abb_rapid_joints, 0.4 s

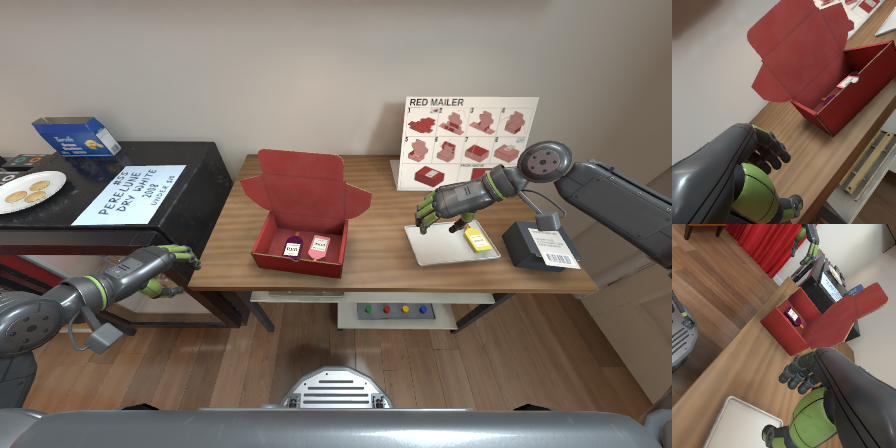R joints 66 67 -63 106 108 -69 -58, 435 -243 958, 15 -1 -99, 2 100 0, 54, tips 15 13 125, 21 81 126, 4 81 125, -12 81 122, -28 83 110. L joints -34 39 41 141 68 -63 -12, 323 326 927, 27 -10 -96, -89 36 -29, 40, tips 14 -20 124, 21 -75 125, 4 -75 125, -13 -75 122, -28 -77 109. Torso joints 412. Base. Head 0 50. Camera 97 0 1377, 64 0 -77, 0 -100 0
T_ROB_R: MoveAbsJ [65.7,66.8,-62.7,106.1,107.6,-68.8,-58.2], vmax, fine, tool0;
T_ROB_R: g_MoveTo 53.5;
T_ROB_R: Set_thumb [15.2,12.6,124.5];
T_ROB_R: Set_index [21.0,81.1,125.8];
T_ROB_R: Set_middle [4.1,81.1,125.2];
T_ROB_R: Set_ring [-12.4,81.3,121.6];
T_ROB_R: Set_little [-27.6,83.5,109.6];
T_ROB_L: MoveAbsJ [-34.4,38.8,40.9,140.6,68.3,-63.5,-12.1], vmax, fine, tool0;
T_ROB_L: g_MoveTo 40.1;
T_ROB_L: Set_thumb [14.5,-19.6,124.4];
T_ROB_L: Set_index [21.3,-74.8,125.4];
T_ROB_L: Set_middle [3.8,-74.5,125.4];
T_ROB_L: Set_ring [-12.6,-74.9,121.8];
T_ROB_L: Set_little [-27.6,-76.9,109.4];
Set_torso [412.3];
Set_base [0.0,0.0,0.0];
Set_head [0.1,50.0];

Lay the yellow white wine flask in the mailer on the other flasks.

T_ROB_R: MoveAbsJ [67.9,67.0,-62.8,85.3,115.2,-81.8,-82.5], vmax, fine, tool0;
T_ROB_R: g_MoveTo 53.3;
T_ROB_R: Set_thumb [15.4,12.7,124.5];
T_ROB_R: Set_index [20.9,81.3,125.8];
T_ROB_R: Set_middle [4.1,80.5,125.9];
T_ROB_R: Set_ring [-12.3,80.8,121.6];
T_ROB_R: Set_little [-27.6,82.8,109.5];
T_ROB_L: MoveAbsJ [-34.4,38.8,40.9,140.6,68.2,-63.5,-12.0], vmax, fine, tool0;
T_ROB_L: g_MoveTo 40.4;
T_ROB_L: Set_thumb [14.4,-19.7,124.6];
T_ROB_L: Set_index [21.4,-74.7,125.3];
T_ROB_L: Set_middle [3.7,-74.9,125.1];
T_ROB_L: Set_ring [-12.7,-74.7,121.1];
T_ROB_L: Set_little [-27.5,-76.4,108.7];
